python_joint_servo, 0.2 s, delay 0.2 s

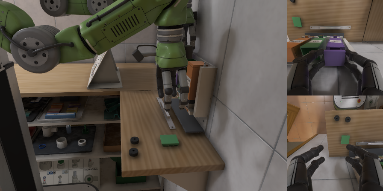R joints 4 -16 56 80 116 153 22, 479 -221 190, 9 0 -100, 1 100 1, 59, tips 18 -37 146, 18 37 146, -18 37 146, -18 -38 146. L joints -12 15 62 38 52 -139 -27, 606 90 264, 11 0 -99, 3 100 0, 51, tips 18 32 147, 18 -35 146, -18 -34 146, -18 33 147. Torso joints 798. Base. Camera 344 -684 404, 12 91 -40, 99 -12 2
right.servo_j([0.065, -0.271, 0.983, 1.389, 2.023, 2.679, 0.389])
right.gripper.move(0.059)
right.move_thumb(0.018, -0.037, 0.146)
right.move_index(0.018, 0.037, 0.146)
right.move_middle(-0.018, 0.037, 0.146)
right.move_ring(-0.018, -0.038, 0.146)
left.servo_j([-0.210, 0.258, 1.086, 0.664, 0.914, -2.432, -0.465])
left.gripper.move(0.051)
left.move_thumb(0.018, 0.032, 0.147)
left.move_index(0.018, -0.035, 0.146)
left.move_middle(-0.018, -0.034, 0.146)
left.move_ring(-0.018, 0.033, 0.147)
torso.move(0.798)
base.move(0.000, 0.000, 0.000)

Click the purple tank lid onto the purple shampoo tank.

right.move_thumb(0.018, -0.038, 0.146)
right.move_index(0.018, 0.038, 0.146)
right.move_middle(-0.018, 0.036, 0.146)
right.move_ring(-0.018, -0.037, 0.146)
left.servo_j([-0.205, 0.249, 1.048, 0.693, 0.893, -2.397, -0.528])
left.gripper.move(0.036)
left.move_thumb(0.018, 0.024, 0.145)
left.move_index(0.018, -0.024, 0.144)
left.move_middle(-0.018, -0.022, 0.144)
left.move_ring(-0.018, 0.021, 0.144)
